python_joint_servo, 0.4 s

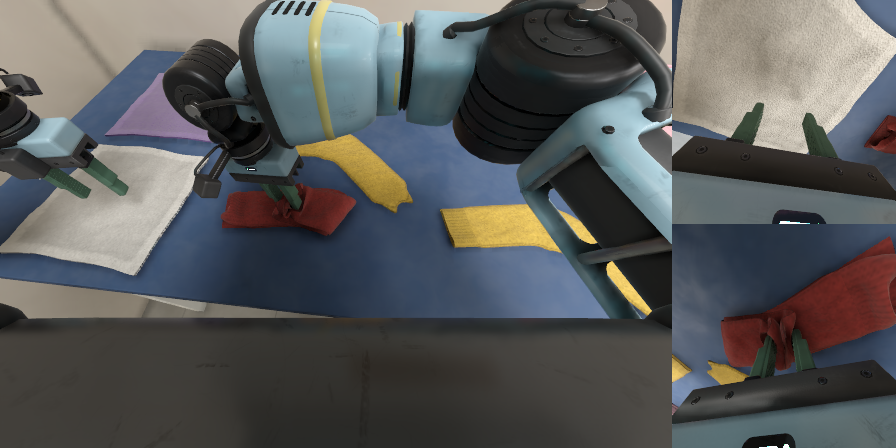R joints 133 -11 -100 73 -77 95 -80, 456 91 27, -6 -24 -97, 29 92 -25, 23. L joints 144 76 -106 112 96 -92 41, 457 414 62, 0 0 -100, 9 -100 0, 55. Torso joints 293. Base. Head 0 61. Camera 214 0 375, 48 0 -88, 0 -100 0
right.servo_j([2.316, -0.195, -1.746, 1.274, -1.337, 1.667, -1.397])
right.gripper.move(0.023)
left.servo_j([2.517, 1.322, -1.843, 1.947, 1.676, -1.597, 0.707])
left.gripper.move(0.055)
torso.move(0.293)
base.move(0.000, 0.000, 0.000)
head.move(0.001, 1.066)

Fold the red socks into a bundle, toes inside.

right.servo_j([2.277, -0.213, -1.704, 1.237, -1.385, 1.706, -1.403])
right.gripper.move(0.029)
left.servo_j([2.514, 1.322, -1.846, 1.947, 1.674, -1.593, 0.707])
torso.move(0.294)
